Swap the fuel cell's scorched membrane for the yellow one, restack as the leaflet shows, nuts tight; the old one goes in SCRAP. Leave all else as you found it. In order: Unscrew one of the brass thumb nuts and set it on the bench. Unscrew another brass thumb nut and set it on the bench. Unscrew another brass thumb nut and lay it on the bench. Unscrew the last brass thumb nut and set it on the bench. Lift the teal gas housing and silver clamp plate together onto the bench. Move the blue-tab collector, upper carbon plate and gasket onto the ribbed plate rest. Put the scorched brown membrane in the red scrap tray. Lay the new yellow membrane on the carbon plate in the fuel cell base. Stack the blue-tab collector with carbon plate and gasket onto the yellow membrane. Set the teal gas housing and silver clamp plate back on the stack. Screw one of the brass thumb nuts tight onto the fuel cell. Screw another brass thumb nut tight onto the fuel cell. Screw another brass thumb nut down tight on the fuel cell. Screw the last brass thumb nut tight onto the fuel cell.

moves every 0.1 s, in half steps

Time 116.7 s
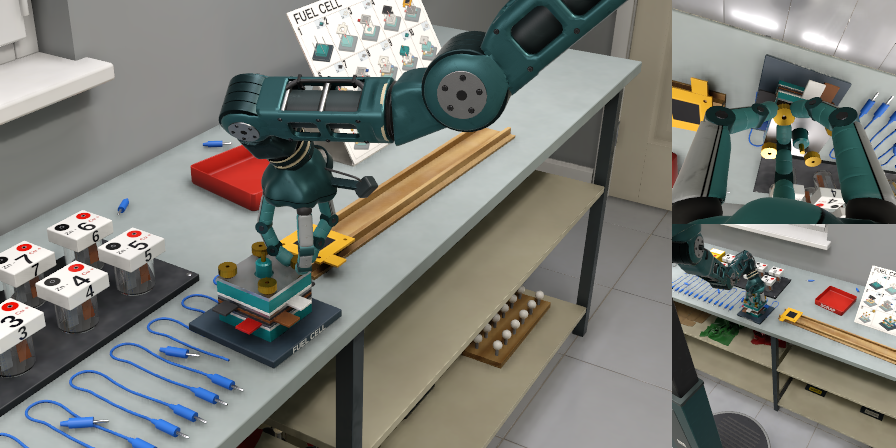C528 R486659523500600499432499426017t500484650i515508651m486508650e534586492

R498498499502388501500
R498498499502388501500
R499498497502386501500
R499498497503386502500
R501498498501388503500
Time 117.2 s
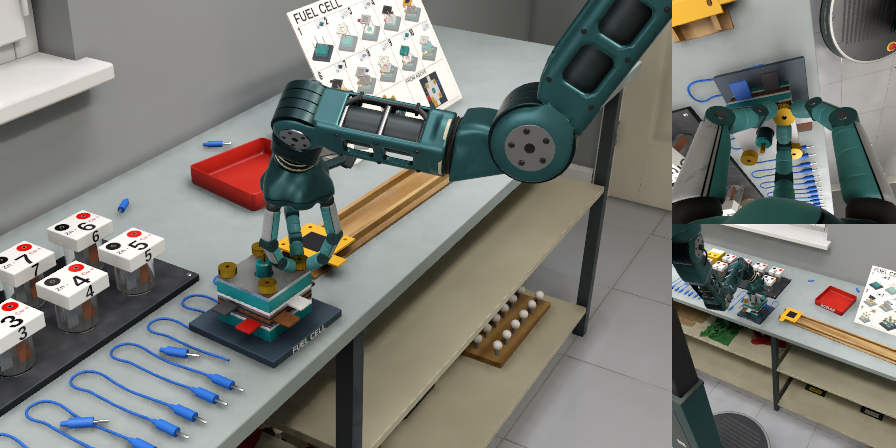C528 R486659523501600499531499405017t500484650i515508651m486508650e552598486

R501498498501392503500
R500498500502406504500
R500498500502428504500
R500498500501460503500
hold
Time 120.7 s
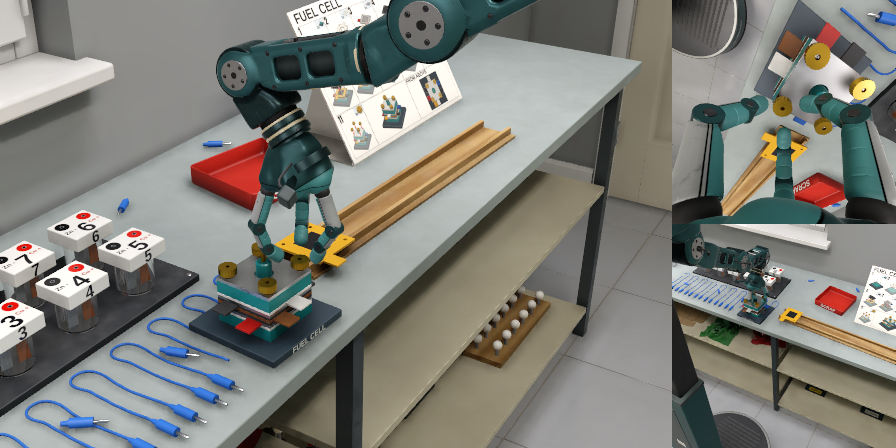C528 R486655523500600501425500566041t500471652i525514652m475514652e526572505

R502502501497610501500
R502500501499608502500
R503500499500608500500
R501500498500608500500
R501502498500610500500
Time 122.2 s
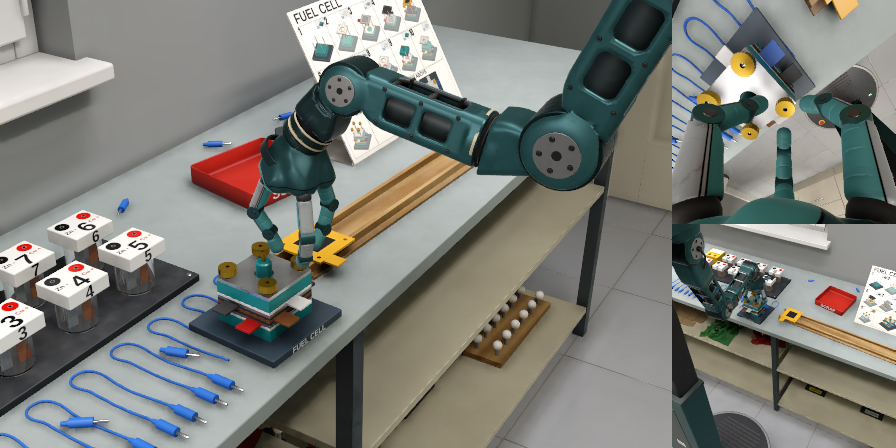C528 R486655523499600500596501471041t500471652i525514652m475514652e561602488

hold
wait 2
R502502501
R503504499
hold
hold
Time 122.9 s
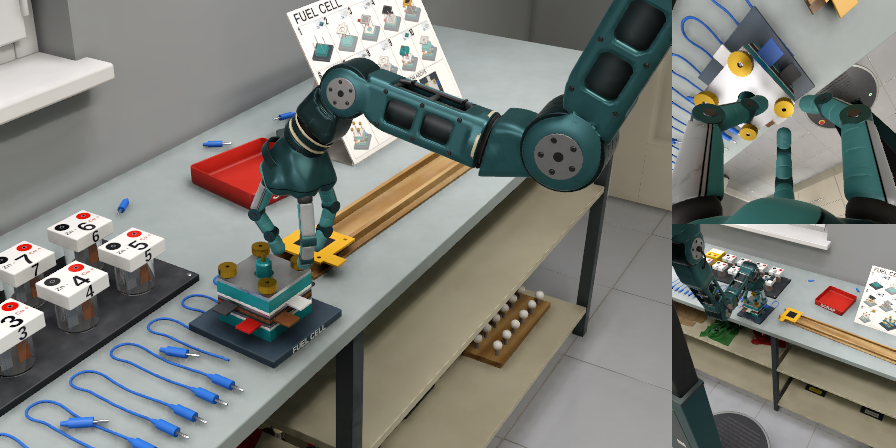C528 R486655523499600500596501471041t500471652i525514652m475514652e562602487

hold
R500514500t500505500i496498500m505497500
R499526502499500497500t500510500i491495500m509495500
R500520500t500511500i490494500m510494500
R498506499500494500500t500505498i493496497m507496497
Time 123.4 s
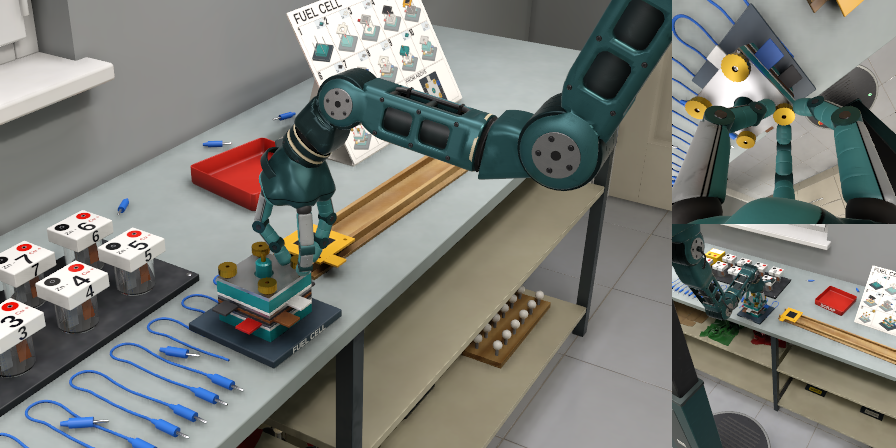C528 R486659523501600500596499471024t500480652i518510652m482510653e561601488

R500500500500472500500t500519490i476486484m525486484
R502500501500446500500t500533477i460477463m540477463
R500498500500418500500t500542467i454473448m546473447
R499498502499398502500i455474449m545474448
R499496502499390502500t500540468i455474450m545474449
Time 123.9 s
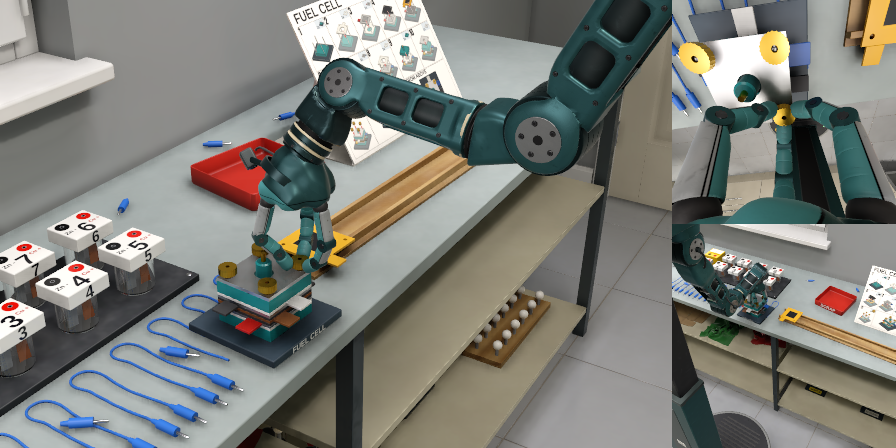C528 R486659523501600500592499539017t500483650i515508650m486508650e558599493

R499496502500390500500
R499496502500388500500
R499496502499388502500
R499496502501390503500
R499496502503390502500
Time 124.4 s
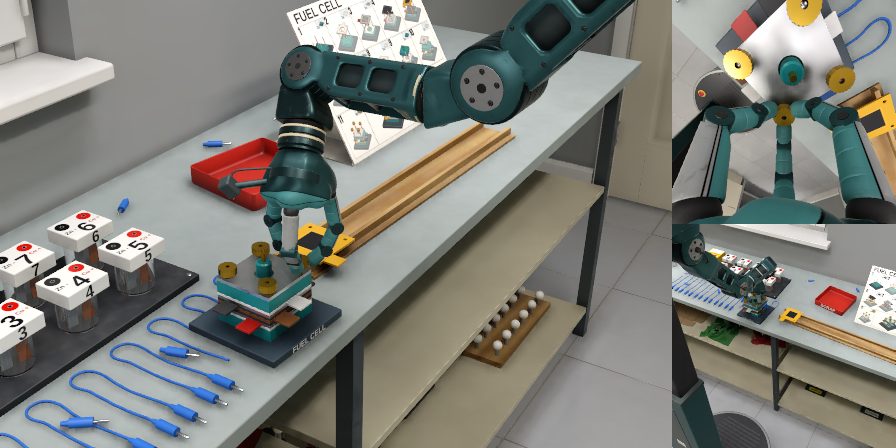C528 R486659523499600501512499599017t500483650i515508650m486508650e544589504

R500496500503388502500
R500496500504388500500
R500496500504390500500
R498496499503390499500
R498496499503388499500
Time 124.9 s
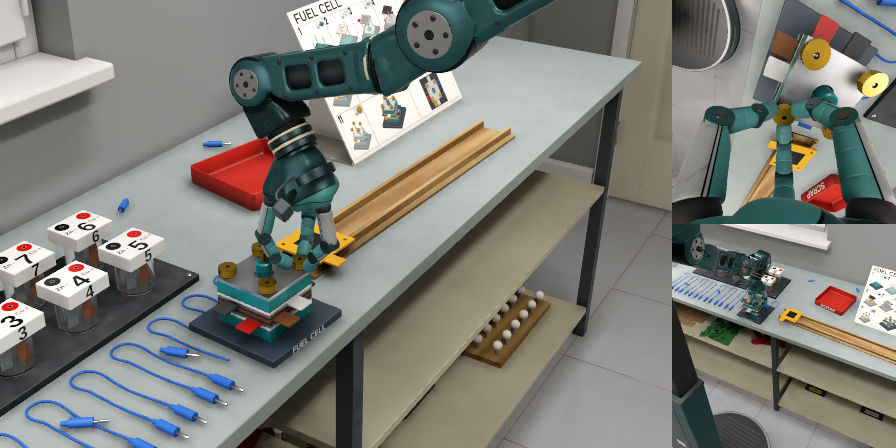C528 R486659523497600501419497559017t500483650i515508650m486508650e528574506

R498496499504388498500
R498496499504390498500
R498498499504390498500
R498498499503390499500
R498498499501388498500
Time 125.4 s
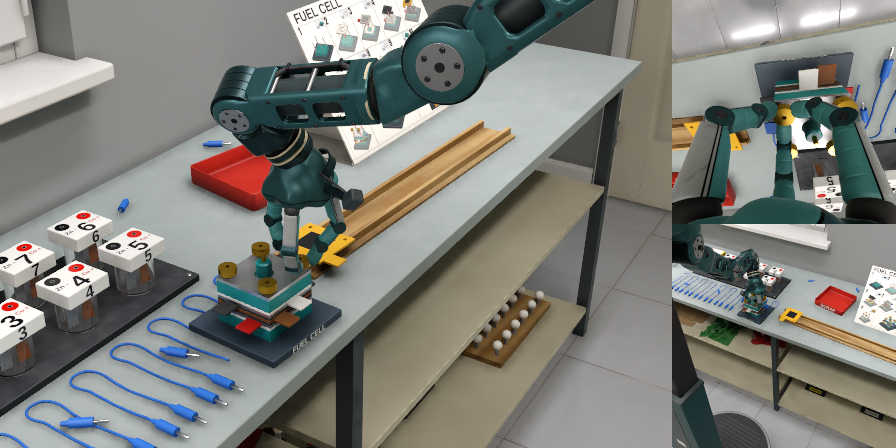C528 R486659523498600500409498459017t500483650i515508650m486508650e529580496

R498498499501388498500
R498498499501390498500
R500498500502388501500
R500498500502388501500
R501498498502388501500
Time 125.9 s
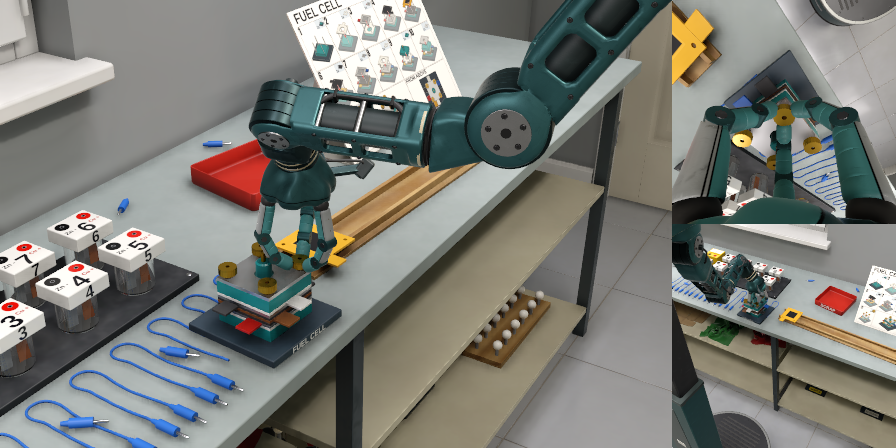C528 R486659523500600499479499402017t500483650i515508650m486508650e545594487

R501498498500388500500
R501498498500388500500
R500498500502392501500
R502496501501410503500
R502494501499430502500
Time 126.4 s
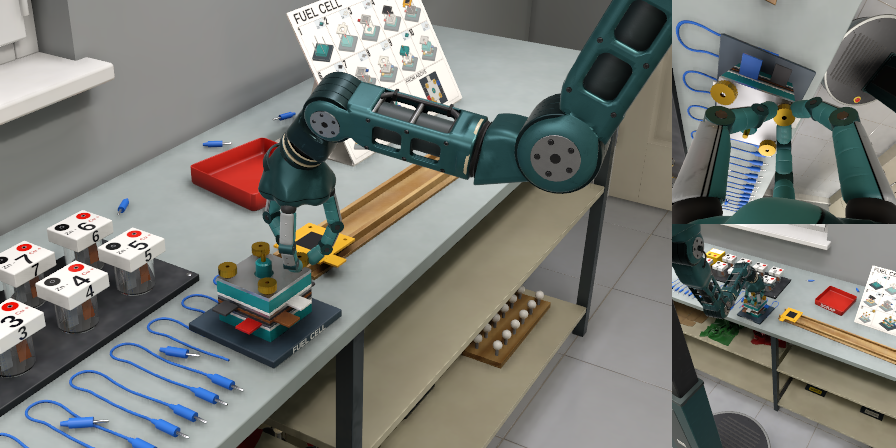C528 R486658523500600500571500429017t500483650i515509650m486508650e559601486

R499496502500460500500
hold
hold
hold
R502480501500500500500
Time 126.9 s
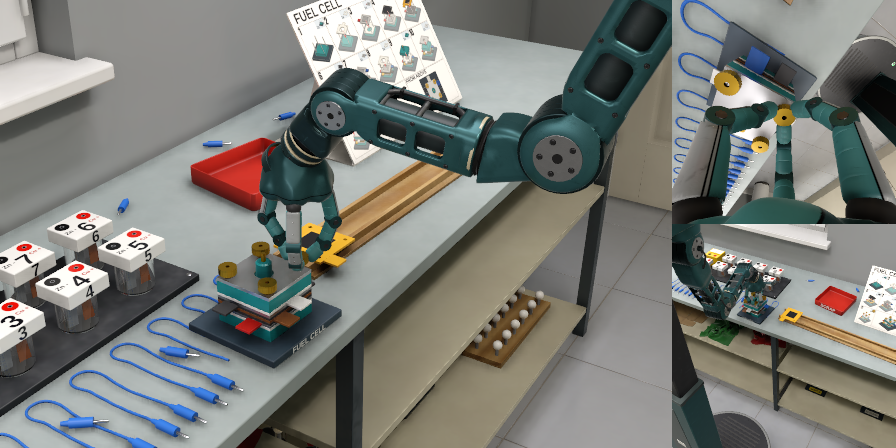C528 R486657523500600500582500443017t500483650i515509650m486508650e560602486

R505462503500502500500
R520462522500514500500
R538472545500528500500
R553484566500540500500
R561494576500548500500
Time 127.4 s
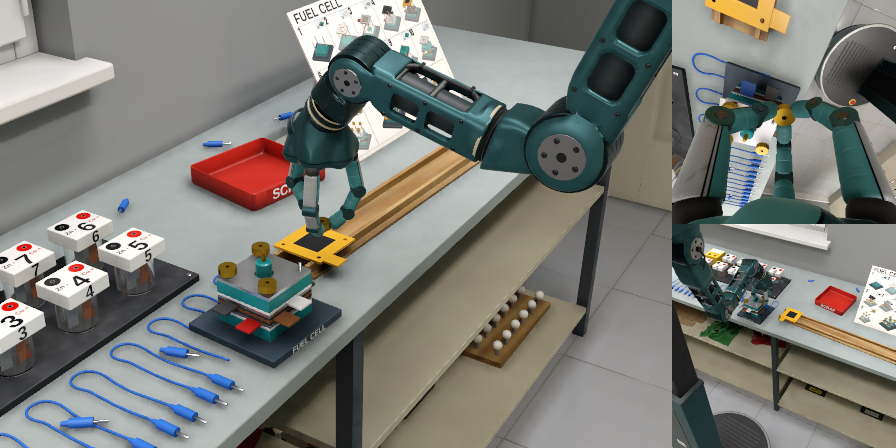C528 R493650532499600500570500428017t500483650i515509650m486508650e563602488

R562500579501550498500
R562502579499550497500
R561504576500548500500
R555510570501544498500
R545530556501534498500
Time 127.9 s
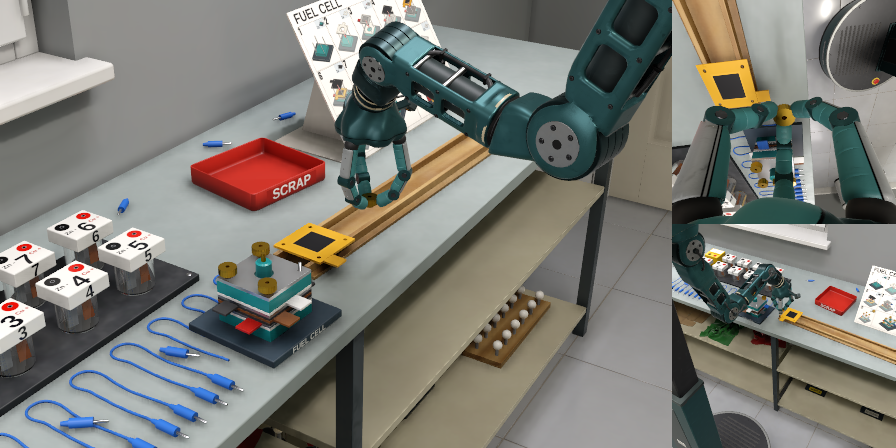C528 R510651553500600499530499405017t500483650i515509650m486508650e565601494

R531550538501524498500
R516572519501514498500
R506588509
R502592501502500501500
R498582499
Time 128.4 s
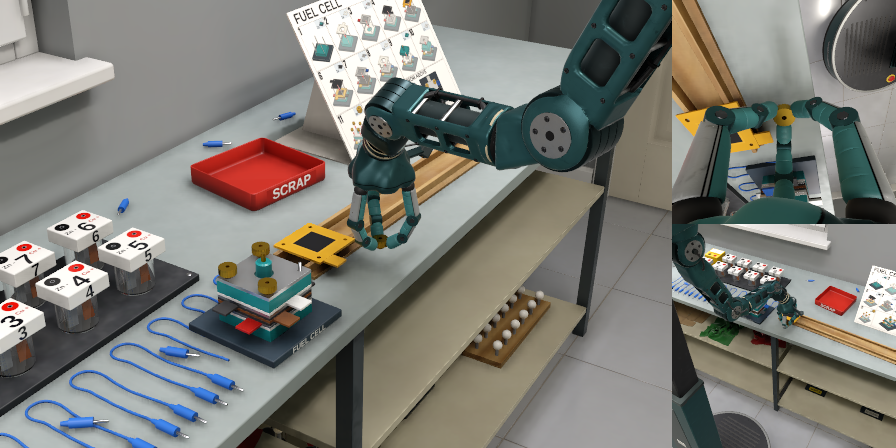C528 R515674559500600499519499402017t500483650i515509650m486508650e564600497

R501560498
R500536500
R500516500
hold
R499500497
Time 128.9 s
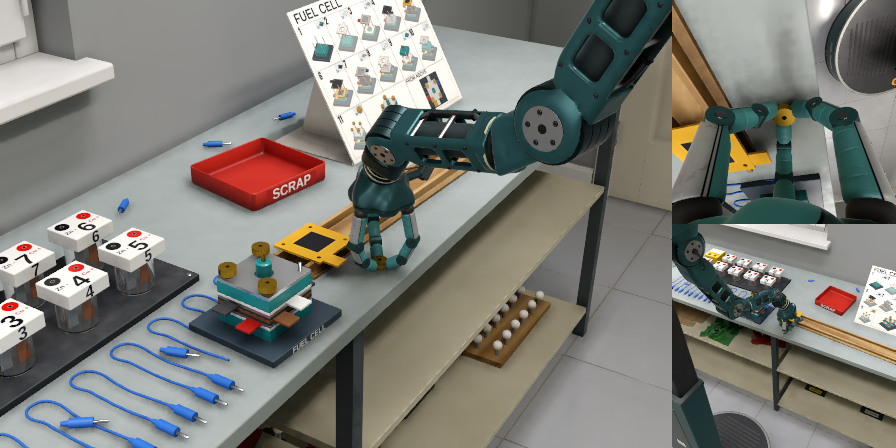C528 R515681559500600500519500402017t500483650i515509650m486508650e562599499

hold
Rt500531479i462477466m538478465
Rt500512494i485491491m515491491
Rt500499500i500500501m500500501
Rt500499500i501500500m499500500
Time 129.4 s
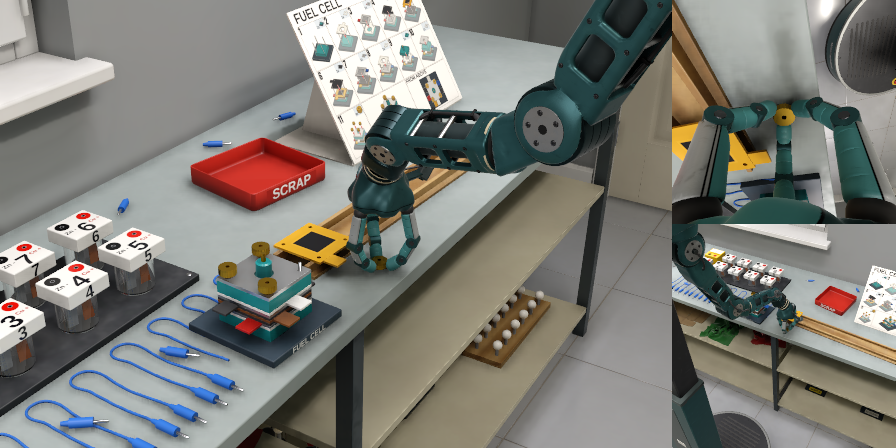C528 R515680559500600500519500402020t500482650i516509651m485509651e562599498

Rt500499500i501500500m499500500
Rt500499499i501501499m499501499
R502500501t500495500i505503500m494503500
R500498500t500491501i507504501m492505501
R500492500i507504501
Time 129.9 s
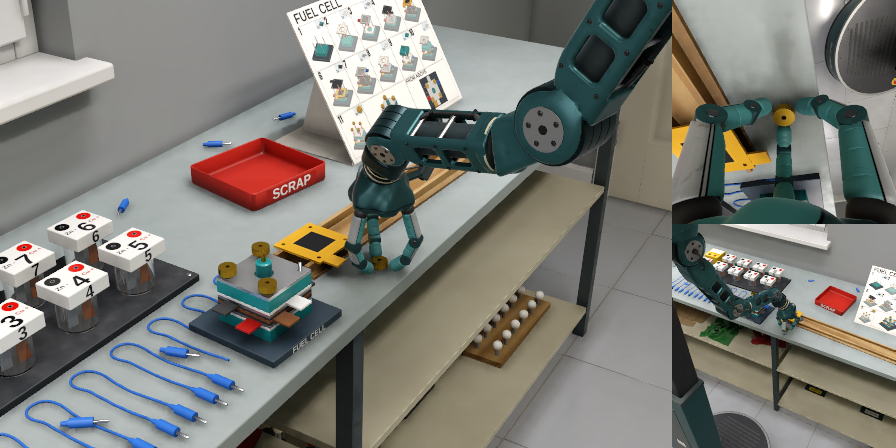C528 R515680559500600500519500402035t500474651i522513652m478513652e563599498

R500470500i504502501
R500444500t500499501
R500418500
R498402499
R494404494
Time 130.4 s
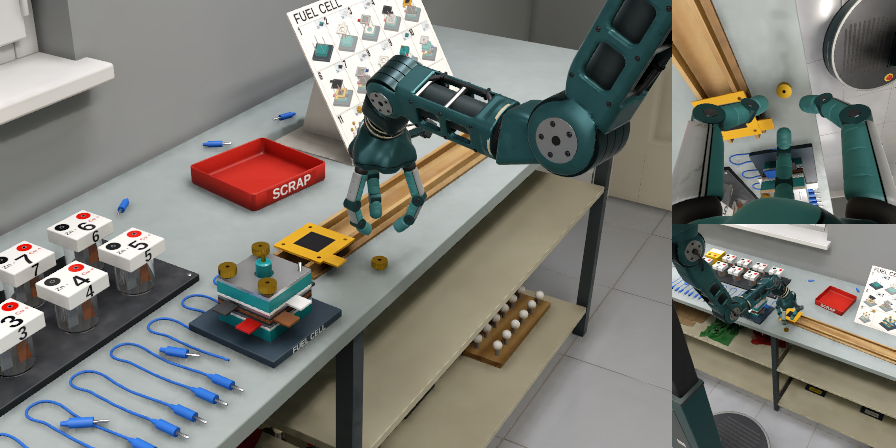C528 R514660558499600500519500402040t500472652i525514652m476514652e566601495

R488414485498496499500
R474436470498488499500
R458458450498482499500
R446478431498478499500
R440490423498476499500
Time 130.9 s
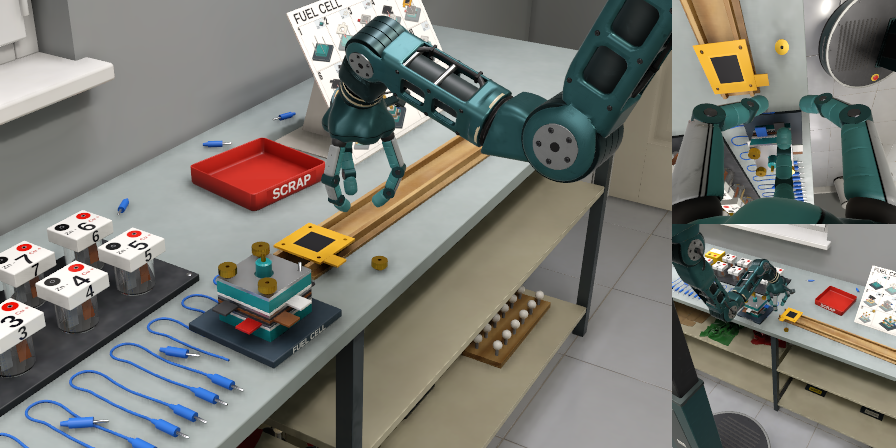C528 R506648548500600500531500405040t500472652i525514652m476514652e563601492

R436496418498474499500
R436496418497474501500
R436496418496474500500
R433496418497474498500
R435496419498474499500
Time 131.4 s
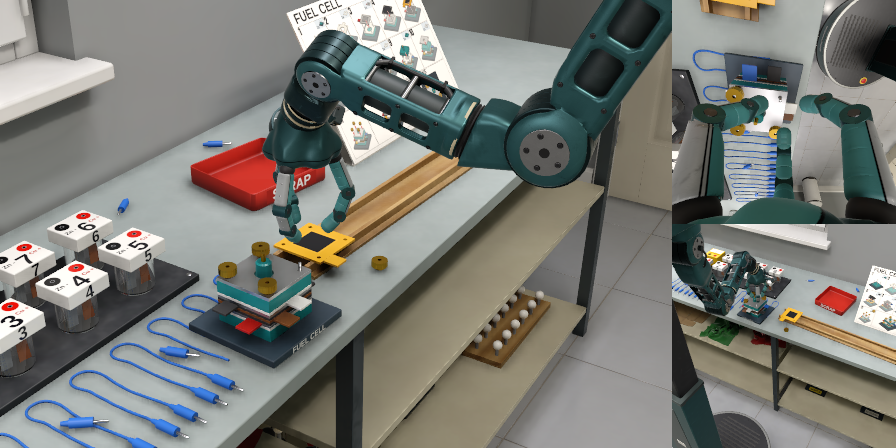C528 R488646525502600498553497415040t500472652i525514652m475514652e557600487

R436496420497474501500
R449498435497478501500
R463498453499484502500
R481498474
R495498492500498500500
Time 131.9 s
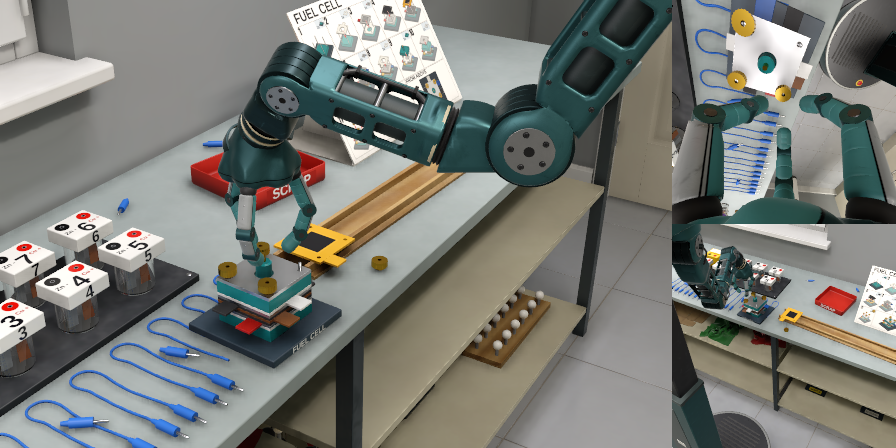C528 R476646509502600498567497426040t500472652i525514652m475514652e550598483

hold
hold
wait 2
R499500502
hold
hold
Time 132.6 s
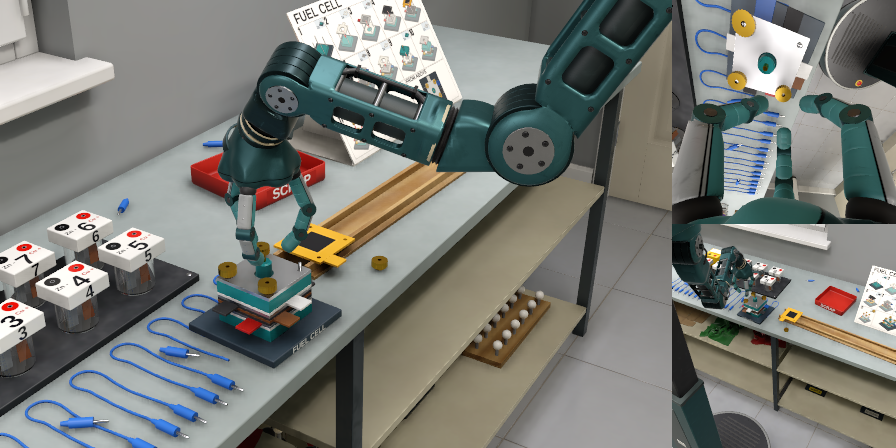C528 R476646510503600498567497426040t500472652i525514652m475514652e550598483

hold
R500502500
R500510500e500510500
R500514500e500516500
R500510500e500512500
hold
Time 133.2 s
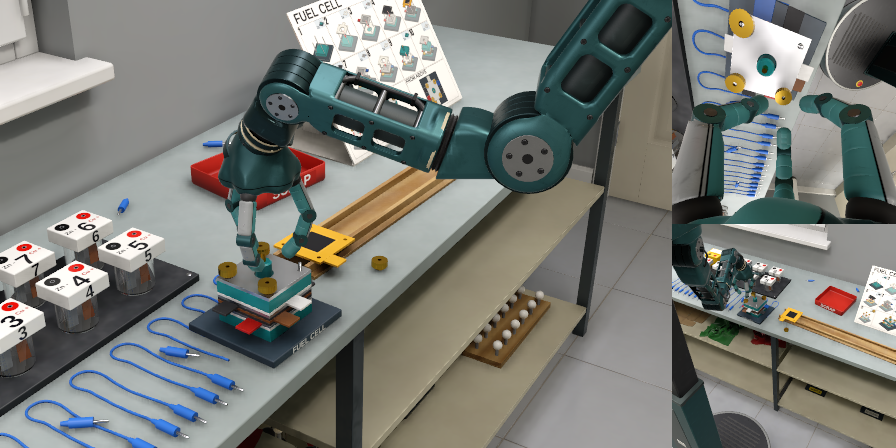C528 R476648510503600498567497426040t500472652i525514652m475514652e550600483

hold
R500506500500526500500
R500514500500554500500
R500518500500574500500
R500522500500584500500
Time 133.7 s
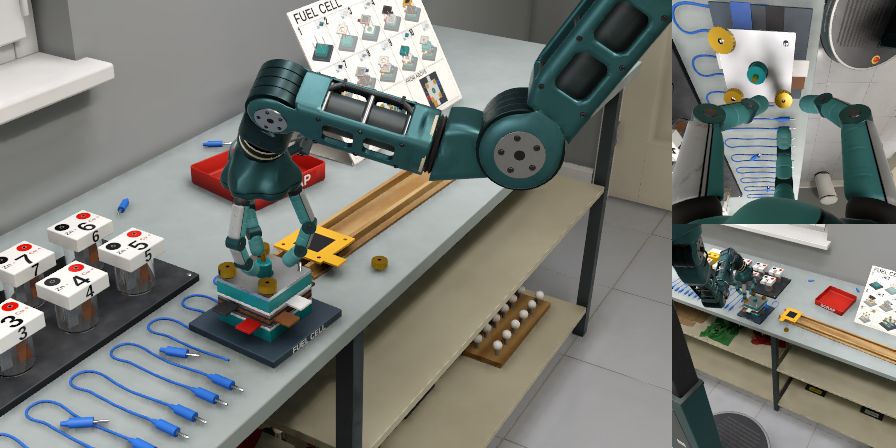C528 R476650510502600497545496411040t500472652i525514652m475514652e546598482

R500522500500584500500
R500518500500578500500
R500512500500572500500
R500506500500572500500
R498504499499588502500
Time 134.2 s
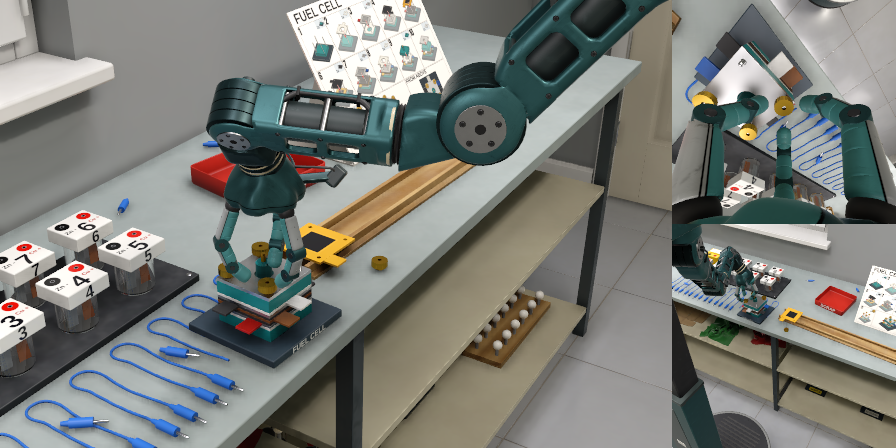C528 R476655510499600496472496404040t500472652i525514652m475514652e535591483

R498502499501604503500
R499500502501610503500
R499498502499612502500
R499498502497614501500
R501498503497614501500
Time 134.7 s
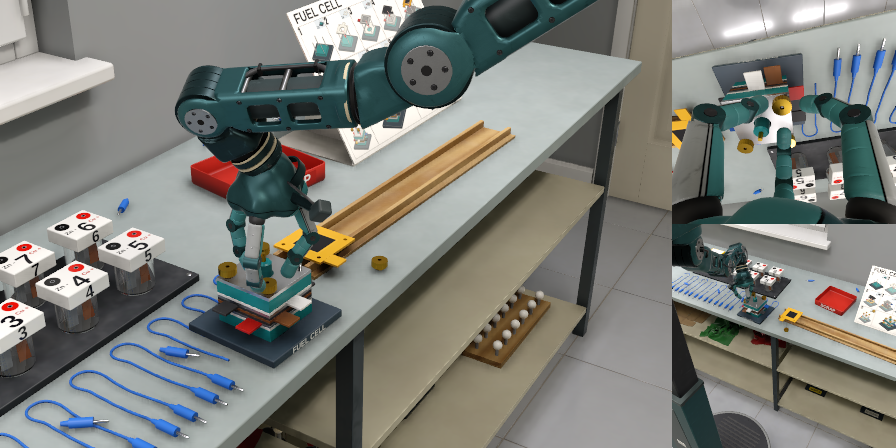C528 R476655509494600500402494482040t500472652i525514652m475514652e523577491

R502498501498612499500
R502500501498610499500
R500500500499594502500
R503500499497572501500
R503500499498540499500
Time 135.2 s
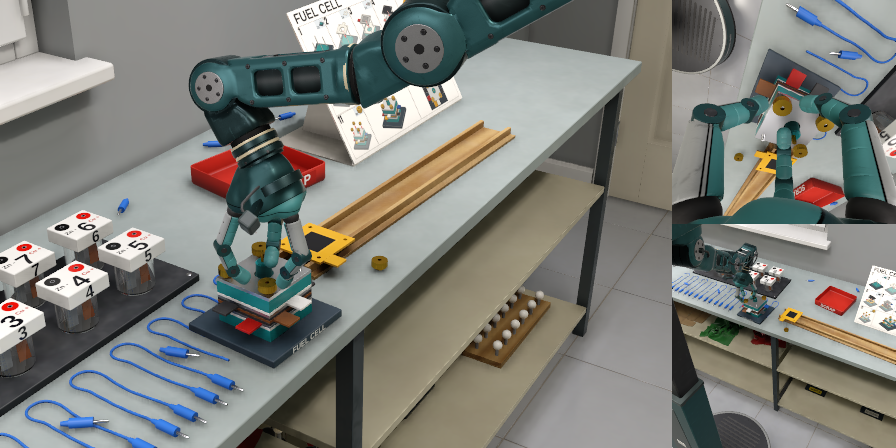C528 R476655509496600503426495567040t500472652i525514652m475514652e524576498

hold
hold
hold
hold
R500516500501500503500t500505500i496497500m504498500
